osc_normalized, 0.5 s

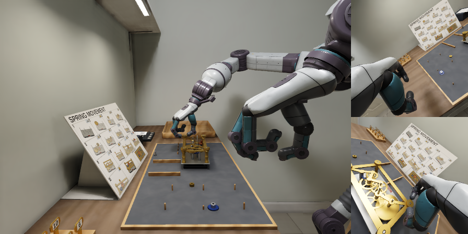R 783 -164 89, -1 0 -100, 93 37 -1, 13, tips 24 34 134, 26 82 135, 9 54 93. L 635 473 209, 0 0 -100, -100 9 0, 19, tips 25 -31 133, 25 -85 136, 9 -55 92. Base. Camera 794 851 357, 3 -99 -16, -100 -2 -3

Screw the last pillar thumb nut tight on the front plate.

[-0.003, 0.001, -0.009, 0.000, 0.000, 0.000, 1.00, 0.015, 0.101, -0.053, 0.025, -0.112, -0.057, 0.000, -0.006, -0.022, 0.000, 0.000, 0.000, 0.000, 0.000, 0.000, 0.69, 0.000, 0.000, 0.000, 0.000, 0.000, 0.000, 0.000, 0.000, 0.000, 0.000, 0.000, 0.000]
